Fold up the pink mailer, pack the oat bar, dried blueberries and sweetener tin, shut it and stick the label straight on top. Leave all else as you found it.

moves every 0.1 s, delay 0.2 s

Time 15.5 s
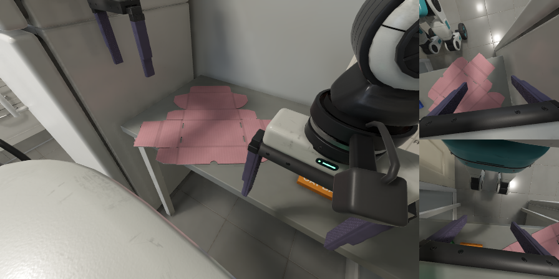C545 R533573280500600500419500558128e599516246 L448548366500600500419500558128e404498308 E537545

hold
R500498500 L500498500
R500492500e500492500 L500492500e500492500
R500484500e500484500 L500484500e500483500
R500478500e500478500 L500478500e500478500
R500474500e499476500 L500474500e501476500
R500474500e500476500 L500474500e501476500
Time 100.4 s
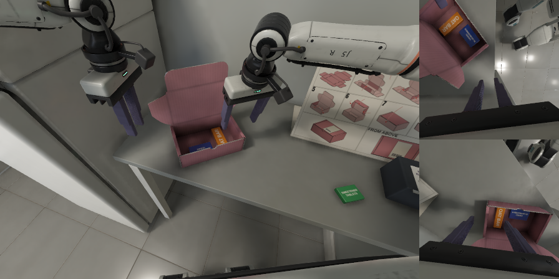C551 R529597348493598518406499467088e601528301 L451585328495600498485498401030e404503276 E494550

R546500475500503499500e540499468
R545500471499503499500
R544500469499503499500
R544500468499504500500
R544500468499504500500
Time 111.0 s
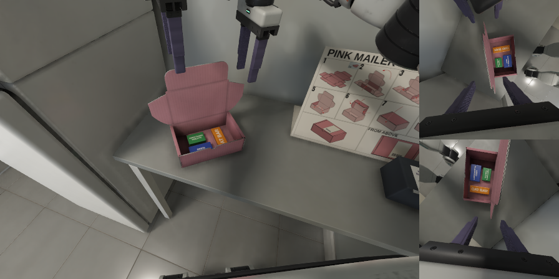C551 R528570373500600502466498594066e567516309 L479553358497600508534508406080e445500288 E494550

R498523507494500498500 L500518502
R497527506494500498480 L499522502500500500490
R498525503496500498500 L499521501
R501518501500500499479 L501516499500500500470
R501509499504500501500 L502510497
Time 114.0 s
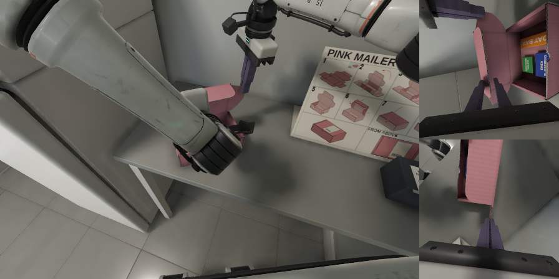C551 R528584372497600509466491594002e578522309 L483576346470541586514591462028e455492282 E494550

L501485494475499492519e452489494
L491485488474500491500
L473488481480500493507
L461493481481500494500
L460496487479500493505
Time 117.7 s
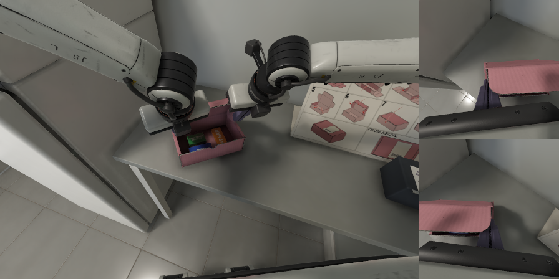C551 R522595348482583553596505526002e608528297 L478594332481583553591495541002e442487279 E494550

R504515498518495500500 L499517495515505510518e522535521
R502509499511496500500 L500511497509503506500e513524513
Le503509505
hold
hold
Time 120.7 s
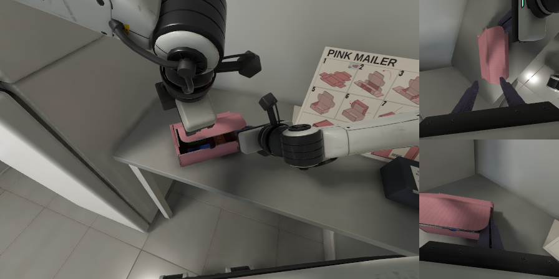C551 R524602345474563573594499534002e613537293 L490573327483587547530550419062e437486279 E494550

L510521507
L501514504
hold
hold
hold
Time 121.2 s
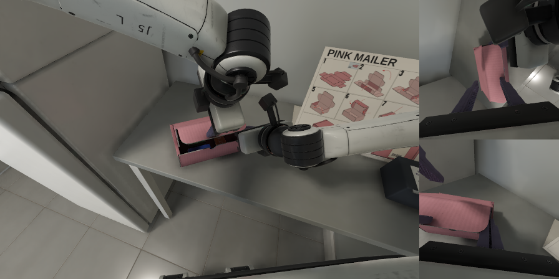C551 R524602346474563573594499534002e613537293 L499580332483587546529549418062e444491283 E494550

hold
hold
R500498499
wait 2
R499498500500500500518
hold
R499499500
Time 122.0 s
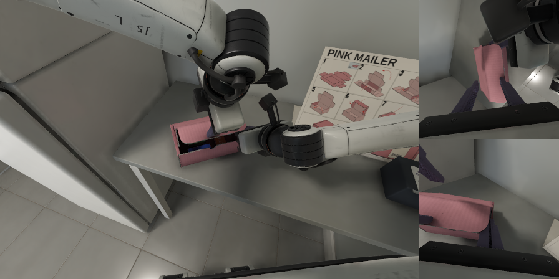C551 R524602345474563573594499534002e613537293 L499580332483587546529549418062e444491283 E494550

hold
hold
hold
R501500498
R503496491500501501500
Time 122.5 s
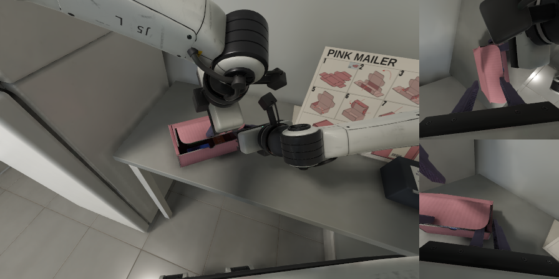C551 R524602345474563573594499534020e613537293 L499581332483587547529550418062e444491283 E494550

R506492483
R508491481
R512492486498500499503
R523496501491500496500
R531499517483500494509e515473483
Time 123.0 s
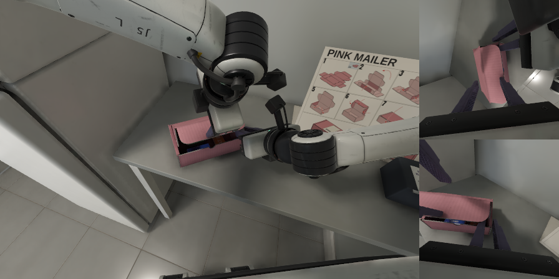C551 R527598339474563573594500534020e618536289 L499581332483587547529550418062e444491283 E494550

R522497529478500493500e497468500
R507493534476501493509e478479520
R496493536476500493500e465487531
R491497535477500493500e456491535
R489499536480500494514
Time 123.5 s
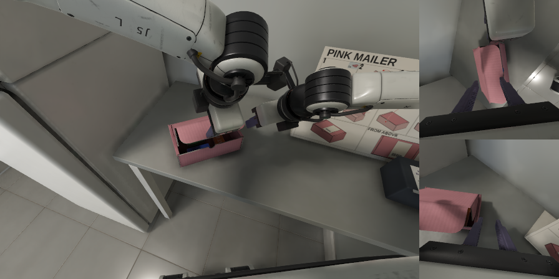C551 R536596352484587547594500533038e613524293 L499581332483587547529550418062e444491283 E494550

R487501534483500495500
R486502533486500496531
R478503532489500501500
R468504531493500506530
R460507522496500507500
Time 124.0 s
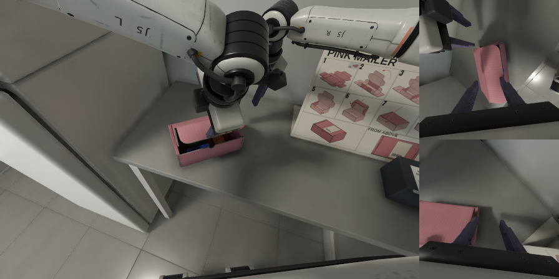C551 R528596370492599515594502534082e583525308 L499581332483587547529550418062e444491283 E494550

R454508510498501506506
R453509496500501504500
R456510485
R467519483
R479528486
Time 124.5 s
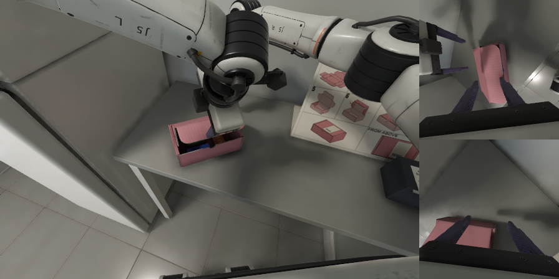C551 R504599374482598507593514534108e563531311 L499581332483587547529550418062e444491283 E494550

R491528489
R499521491
R502512495
R502507497
hold
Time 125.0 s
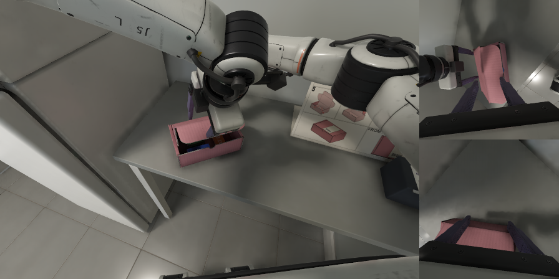C551 R497611367483598509593514534108e563535311 L499581332483587547529550418062e444491283 E494550

hold
R499501500 L497507501500500500497
R497500500 L494514501500499500495
R496500501 L494515503
R496499501 L496513505
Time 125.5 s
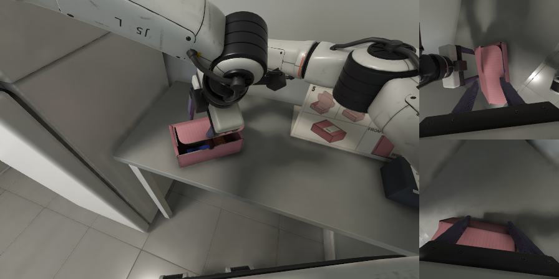C551 R496612367482598508593514534108e563536311 L498582332483587547529550418062e443492283 E494550

L497511506e503503502
R499500500500500500503 L498510507501500500493
L497509508
L497510509500500500496
L497510508
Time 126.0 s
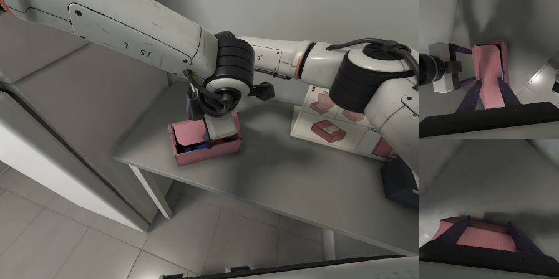C551 R495612367482598508593514533108e562536311 L496589335483587547530550419051e444494285 E494550

L498511506500500501492
L499512503
L500513501
L500512500
L500511499
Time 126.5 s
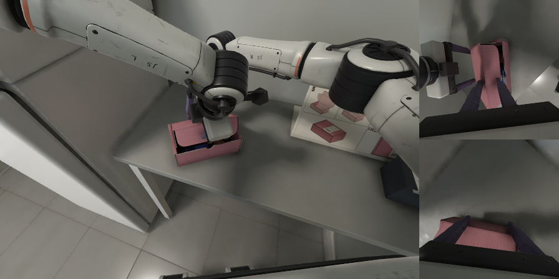C551 R495612367482598509593514533111e562536311 L496594337483587547529550418041e445498287 E494550

L500510498
L500511498
L500511497
L501511496498500499513
L501508494490500496500
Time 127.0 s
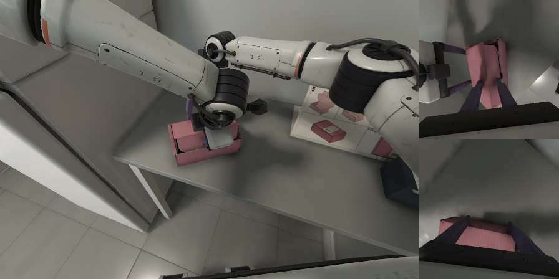C551 R495612367482598509593514533111e562536311 L496598335483587547529550418041e447499288 E494550

L502505492481500493525
L503505490477500492500
L504507490478500493507
L504509491482500494500
L503510493487500495500
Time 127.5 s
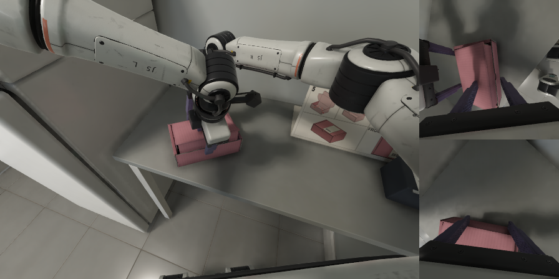C551 R495612367482598508593514533111e562536311 L497602331492597522533524409072e438508291 E494550

L502511495493500497500
L501511497
L501510498
L500510498498500500500
hold
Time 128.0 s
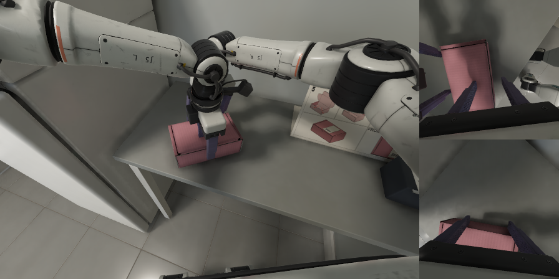C551 R495612367482598508593514533111e562536311 L498605330498600509534509406072e437513293 E494550

hold
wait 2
R500501502
R500502502
hold
hold
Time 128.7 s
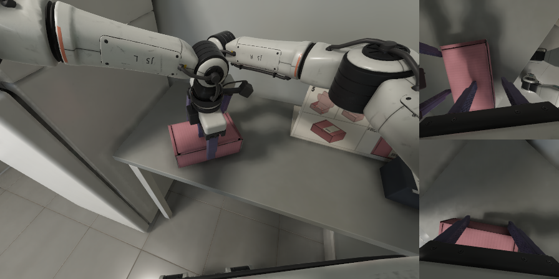C551 R495612368482598508593514533111e562536311 L498605330497600509534509406072e437512293 E494550

hold
R500477503500500500497 L500496498500500500495
R504456506 L497484498503500501489
R521456505 L488478499508500501500
R537470503501498500500 L478482499511500501482
R547484499504490498500 L471490499512499501500e477476486
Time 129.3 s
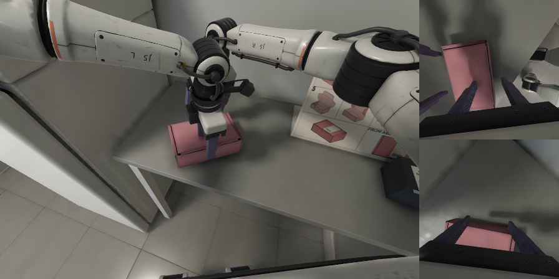C551 R497600369482598509593514533111e565529311 L497600329496599513534514407072e434507290 E494550

R547494494508480495460 L469495499512499500494e476478485
R537500489512471493460 L468497498512499500500e476483485
R525504486515465492460e539493487 L468498497512499500493
R519505485516463491500e535495486 L468499498512499500500
R517504484516463491474 L469500498513499501496
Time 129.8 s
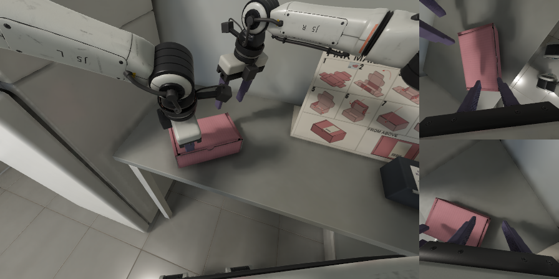C551 R519594366485597518577500564068e589525306 L481596328494593536535535413041e421496282 E494550

R516505484516463491500 L472507499513500502500
R516505484517462491493 L478515501512501502500e487513502
R515507484517462491500 L488523502509502503500e492528513
R513512484517464492500 L496528503507503503500e496535517
R508524487518471494500 L500527504506503503500e503532516
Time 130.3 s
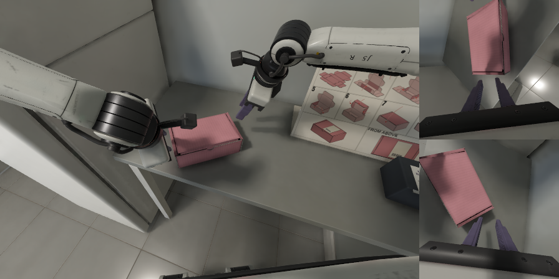C551 R528597358480590538514464592038e609526296 L467600327493582556533555423037e412501281 E494550

R502535489518478497500 L500524503505503503500
R498536492515486499500 L501519503504502502500
R496530496510493501497 L500515502503501502500e504519508
R497517498505498501500 L500509501e499513504
R499506500
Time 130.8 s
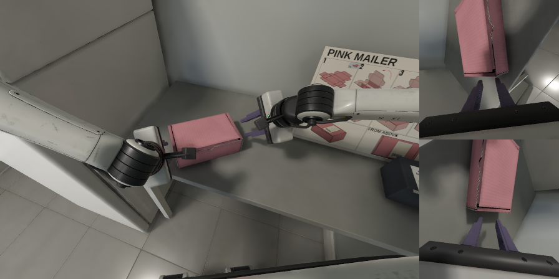C551 R530611352467578553474438574038e619537288 L467613329492576564527563428037e414514287 E494550

hold
R500500500500500500500
hold
hold
hold
hold
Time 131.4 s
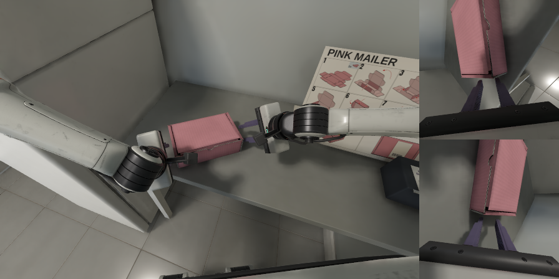C551 R530614352466576555474436572035e619538288 L467614329491576564526564428037e414516287 E494550

hold
R500499500
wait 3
R495500496500501500500 L503500502500501500500
R490500494 L506500504500502500500
R490500495500501500500 L507500503
R493500497 L506500502
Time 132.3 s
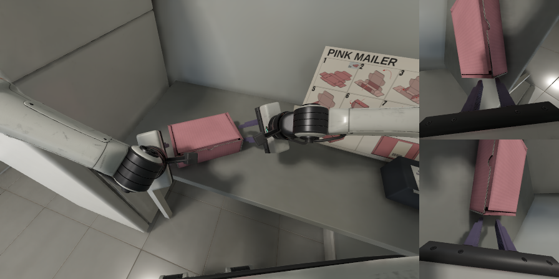C551 R528614351466576555474436572035e618539289 L467614330492576565525564428037e415516288 E494550

hold
hold
hold
R498498501496499499500 L501497502496500498500
R497494502492499498500e492483509 L501493503492500497500
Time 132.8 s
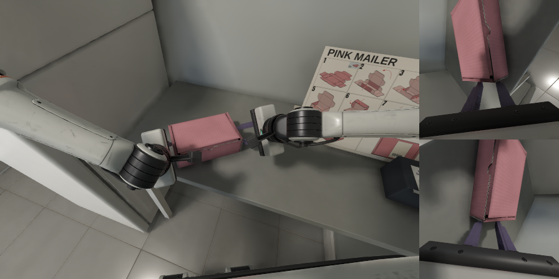C551 R527614350467576556475436573035e617539290 L469614330492576564525564427037e416516288 E494550

R497490505488500496500 L499489506488500496500e482488489
R497488506484500495500 L499488507484501495500e477493487
R496487508482500495500 L498487508483500493500
R496486509482500495500 L498487509483500493500
R496488509482500495500 L498487510483500494500
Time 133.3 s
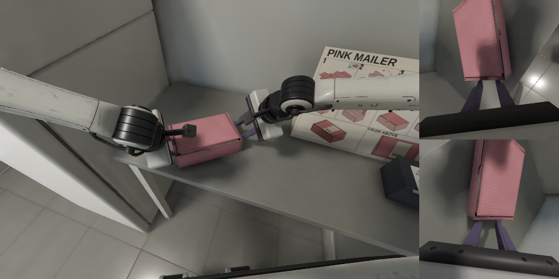C551 R526609353474589536471457585035e608529297 L468609333498590544529543415037e407511283 E494550

R496489510482500495500 L498489511482500494500
R496490510482500495500 L498491511482500494500
R495491511483500495500 L498492511483500494500
R495492511484500495500 L497492511484501494500
R496493510485500495500 L497493510486501494500
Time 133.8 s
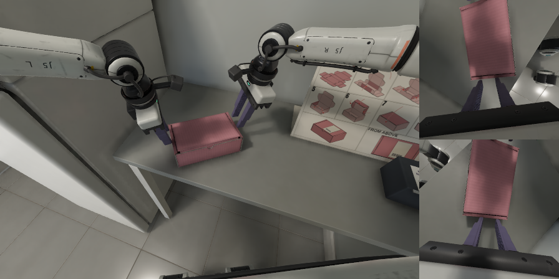C551 R523603358484599504468490594035e590526306 L466603339509599513533510406037e406514283 E494550

R498497506491500497500 L498497505491500497500
hold
hold
hold
hold
